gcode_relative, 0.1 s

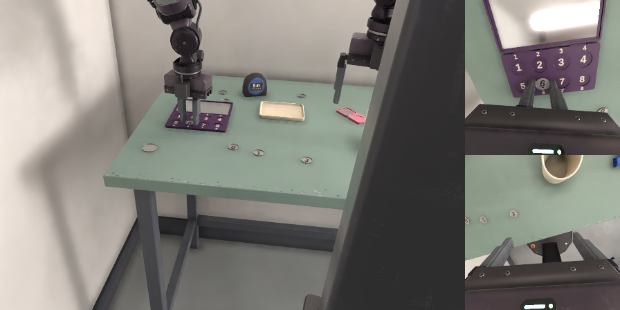R 374 41 176, 0 0 -100, 0 -100 0, 110. L 450 459 19, 0 -1 -100, 0 -100 1, 25. Base. Camera -336 87 469, 80 26 -54, 32 -95 3

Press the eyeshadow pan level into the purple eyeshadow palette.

T2 G91 G1 X-0.4 Y0.0 Z-0.8 A0.0 B0.0 C0.0 S40.1
